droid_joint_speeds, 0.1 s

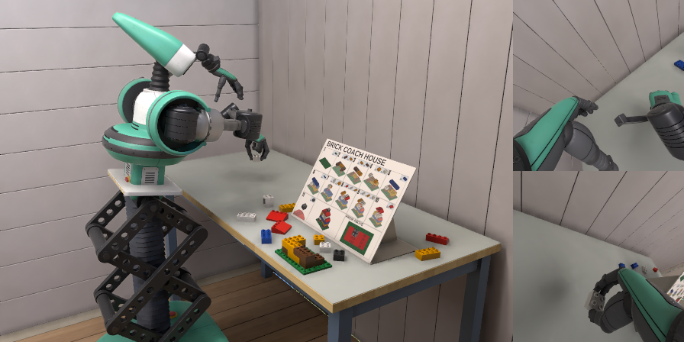R joints 89 -15 -89 66 45 -103 110, 500 162 878, 1 0 -100, 84 -54 1, 25, tips 14 26 124, 23 67 125, 6 67 125, -10 43 56, -22 42 50. L joints 94 82 -52 122 83 -90 39, 449 315 1111, 0 0 -100, -100 -1 0, 96, tips 15 12 123, 21 -106 124, 4 -106 125, -13 -107 122, -28 -104 102. Torso joints 218. Base. Camera -400 -1590 1426, 44 85 -30, 89 -46 -1

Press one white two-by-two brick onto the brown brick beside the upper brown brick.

[0.00, -0.01, 0.00, -0.01, 0.00, 0.00, 0.00, 0.89, 0.000, 0.000, 0.000, 0.000, 0.000, 0.000, 0.000, 0.000, 0.000, 0.000, 0.000, 0.000, 0.000, 0.000, 0.000, 0.00, 0.01, 0.00, 0.00, 0.00, 0.01, -0.01, 0.00, 0.000, 0.000, 0.000, 0.000, 0.000, 0.000, 0.000, 0.000, 0.000, 0.000, 0.000, 0.000, 0.000, 0.000, 0.000, 0.000, -0.031, -0.068, -0.43]
